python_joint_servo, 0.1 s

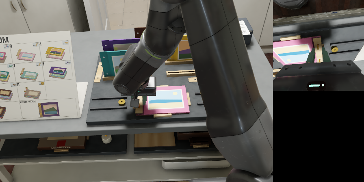R joints -45 37 108 -22 24 68, 445 254 927, 26 4 -96, 4 100 5, 23. Torso joints 497. Base. Camera -198 222 1586, 72 4 -69, -2 -100 -8
arm.servo_j([-0.791, 0.638, 1.891, -0.392, 0.423, 1.187])
arm.gripper.move(0.023)
torso.move(0.497)
base.move(0.000, 0.000, 0.000)

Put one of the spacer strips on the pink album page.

arm.servo_j([-0.789, 0.640, 1.890, -0.392, 0.422, 1.184])
arm.gripper.move(0.034)
